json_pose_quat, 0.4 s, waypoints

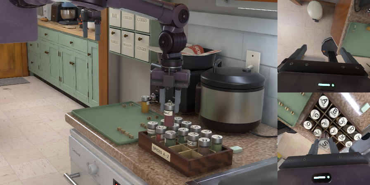R 392 -508 159, 0 1 -100, 67 -74 0, 33. L 510 240 292, 0 0 -100, 0 -100 0, 110. Base. Camera -370 -1468 527, 54 80 -25, 83 -55 1
{"right": {"position": [0.392, -0.508, 0.159], "rotation": [0.003, -0.932, -0.362, -0.001], "gripper": 0.033}, "left": {"position": [0.510, 0.240, 0.292], "rotation": [0.001, -1.000, 0.000, 0.001], "gripper": 0.110}, "base": [0.000, 0.000, 0.000]}

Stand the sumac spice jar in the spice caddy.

{"right": {"position": [0.379, -0.583, 0.155], "rotation": [0.000, -0.933, -0.361, 0.000], "gripper": 0.022}, "left": {"position": [0.510, 0.241, 0.292], "rotation": [0.000, -1.000, 0.000, 0.000]}}
